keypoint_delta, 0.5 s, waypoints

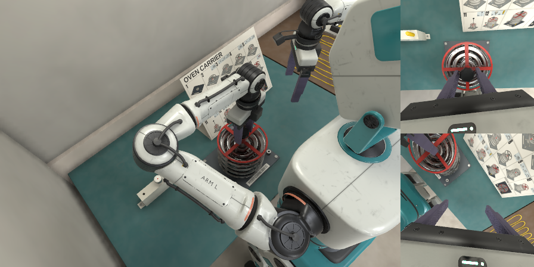R 265 633 603, 0 100 0, 5 0 100, 116. L 88 702 454, 0 100 0, 65 0 76, 52. Base. Camera 895, -7 83 55, 100 8 0

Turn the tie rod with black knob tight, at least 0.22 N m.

R500500500 L500500500435500515566500485 B500500500
